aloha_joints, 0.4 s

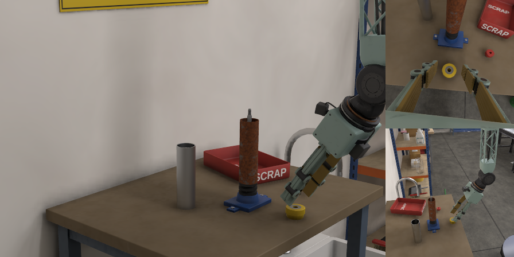R joints 0 47 137 0 -38 0, 733 -7 72, 56 -1 -83, -1 -100 0, 72. Torso joints 163. Camera -50 1234 577, 65 -72 -24, -74 -67 0
[0.008, 0.815, 2.399, 0.006, -0.666, -0.003, 0.41, 0.163]

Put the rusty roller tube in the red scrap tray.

[0.004, 0.692, 2.269, 0.008, -0.412, -0.006, 0.41, 0.163]
